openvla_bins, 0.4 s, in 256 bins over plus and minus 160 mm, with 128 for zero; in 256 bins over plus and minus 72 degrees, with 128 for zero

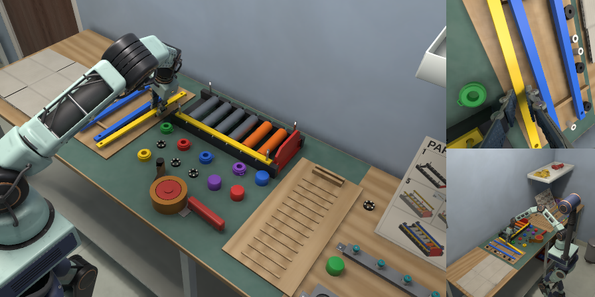R -237 -147 1388, -26 46 85, -68 -71 18, 20. Base. Camera 924, 2 -71 -70

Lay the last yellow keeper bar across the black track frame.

155 100 94 124 140 139 0 128 128 128
